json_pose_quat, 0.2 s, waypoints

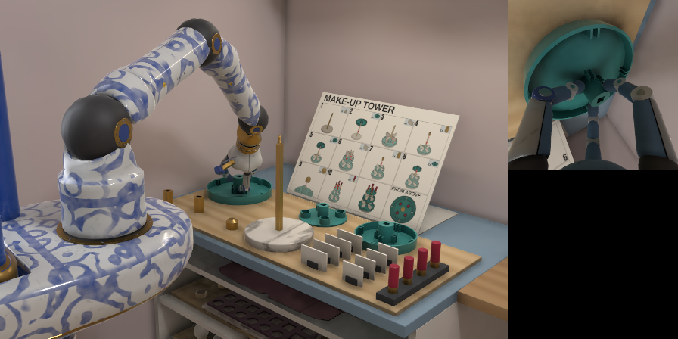R 628 389 50, 22 53 -82, 32 75 58, 35, tips 0 -24 146, 23 13 147, -23 13 147. Camera -367 -973 626, 58 76 -31, 79 -61 0
{"arm": {"position": [0.628, 0.389, 0.050], "rotation": [0.059, 0.189, 0.934, 0.296], "gripper": 0.035, "thumb": [0.000, -0.024, 0.146], "index": [0.023, 0.013, 0.147], "middle": [-0.023, 0.013, 0.147]}}

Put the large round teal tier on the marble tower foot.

{"arm": {"gripper": 0.014, "thumb": [0.000, -0.004, 0.135], "index": [-0.005, -0.002, 0.130], "middle": [0.004, -0.003, 0.129]}}
